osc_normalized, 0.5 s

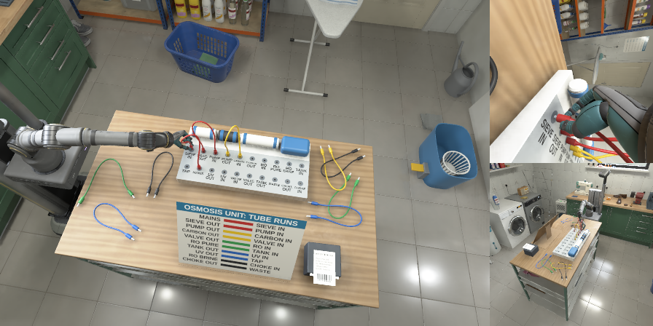R 713 105 71, 61 -12 -78, 19 98 -1, 2, tips 12 28 104, 13 48 106, 5 38 53. Base. Camera 1011 -502 1191, -5 45 -89, 99 14 2

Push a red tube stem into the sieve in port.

[-0.011, -0.018, -0.067, 0.000, 0.000, 0.000, 1.00, 0.000, 0.000, 0.000, 0.000, 0.000, 0.000, 0.000, 0.000, 0.000, 0.000, 0.000, 0.000]
